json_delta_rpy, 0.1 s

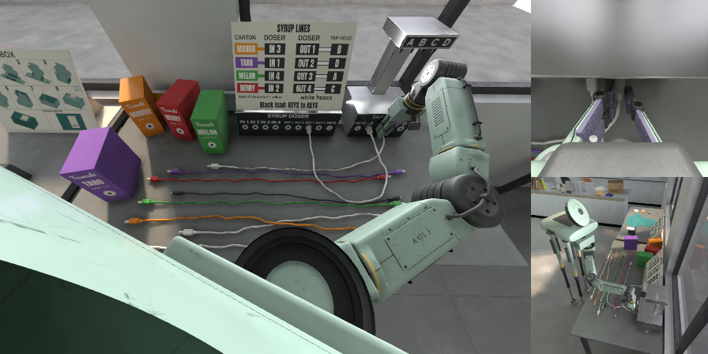R 896 -181 65, 20 8 -98, 40 -92 0, 15. Base. Head 24 57. Camera 219 28 551, 50 22 -84, 41 -91 0

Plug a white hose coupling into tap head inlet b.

{"arm": {"position": {"x": 1.7, "y": 0.9, "z": 0.0}, "grip": 0.07}}
